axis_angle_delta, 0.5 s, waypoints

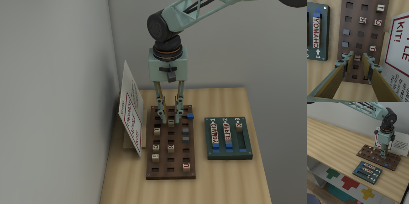R 677 691 948, -1 0 -100, 0 100 0, 29. Base. Camera -440 648 1850, 80 7 -60, 4 -100 -6

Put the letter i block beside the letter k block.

position: 0.0 0.0 -2.2; rotation: 0.66 -0.55 -0.51 0.1
base: 0.0 0.0 0.0
